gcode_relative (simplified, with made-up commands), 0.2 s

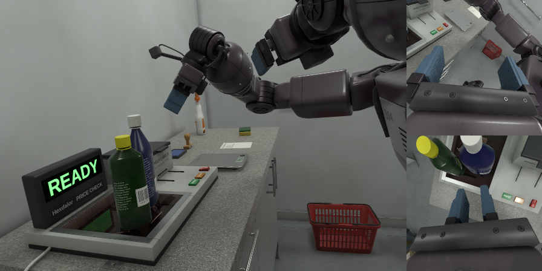R 686 49 297, 51 27 -81, 44 -90 -3, 23. L 404 172 391, 39 -87 -29, -84 -47 26, 94. Camera 380 702 374, 33 -92 -22, -94 -31 -10

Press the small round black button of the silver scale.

T1 G91 G1 X-10.1 Y-44.5 Z-13.2 A-0.6 B0.8 C-4.1 S0.0
